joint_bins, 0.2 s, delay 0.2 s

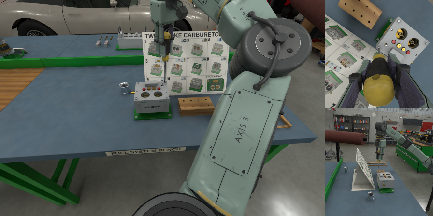R joints 27 123 -79 67 118 -111 -4, 752 122 1120, 1 0 -100, -79 62 0, 30. Torso joints 600. Base. Head 13 45. Camera 235 18 1333, 69 15 -70, 22 -98 0

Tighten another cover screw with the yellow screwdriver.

130 132 122 130 134 133 215 47 128 128 128 128 128 128
